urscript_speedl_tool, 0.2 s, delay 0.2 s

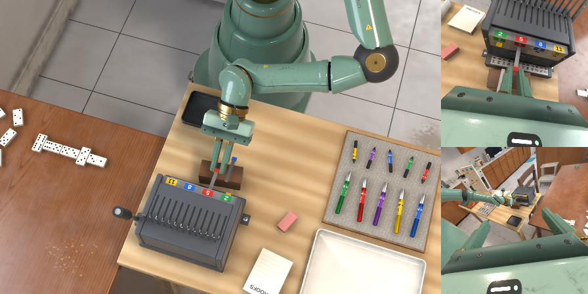R -257 978 984, 35 33 -88, -94 9 -34, 110. L -30 1280 530, -24 65 -72, -95 0 32, 11. Camera 1361, -2 91 41, 100 2 0

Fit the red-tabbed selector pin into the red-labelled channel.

speedl(in_tool([0.000, 0.000, 0.000, 0.00, 0.00, 0.00]), a=5) # right
rq_move(0) # right
speedl(in_tool([0.030, 0.003, 0.041, 0.00, 0.00, 0.00]), a=5) # left
rq_move(255) # left
